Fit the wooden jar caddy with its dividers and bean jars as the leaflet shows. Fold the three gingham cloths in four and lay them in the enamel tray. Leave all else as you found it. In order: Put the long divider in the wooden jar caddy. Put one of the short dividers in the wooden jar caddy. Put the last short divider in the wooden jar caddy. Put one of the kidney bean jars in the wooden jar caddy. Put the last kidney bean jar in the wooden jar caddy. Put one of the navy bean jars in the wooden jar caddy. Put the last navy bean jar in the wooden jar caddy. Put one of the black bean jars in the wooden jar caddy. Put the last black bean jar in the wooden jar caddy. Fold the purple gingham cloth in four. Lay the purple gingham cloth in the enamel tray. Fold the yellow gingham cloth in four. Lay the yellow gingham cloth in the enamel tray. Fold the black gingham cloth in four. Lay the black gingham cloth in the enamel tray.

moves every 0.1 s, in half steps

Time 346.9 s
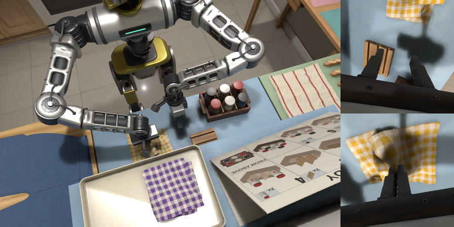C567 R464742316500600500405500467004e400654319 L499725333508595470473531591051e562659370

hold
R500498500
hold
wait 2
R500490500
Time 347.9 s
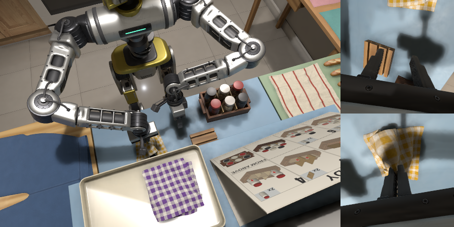C567 R464732316500600500405500468004e398650320 L499725333508595470473531591051e562659370

R496442499
R495438497
R491440496500502500500e482464506
R489444495498512498500e480464508
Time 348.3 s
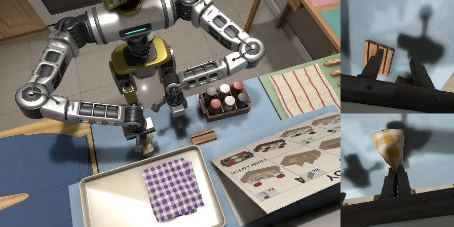C567 R462718315500600499405500469004e394643321 L499725333508595470473531591051e562659370

R487448493497524497500
R485448493497530497500
R482446490495532497500
R480444489495532497500
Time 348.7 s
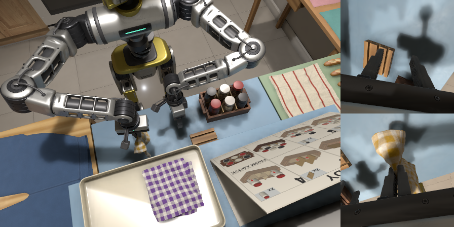C567 R458706313502600495400502492004e388636323 L499725333508595470473531591051e562659370

R480442489497530497500
R479442491497530497500
R479444491495532497500
R478444489495532497500
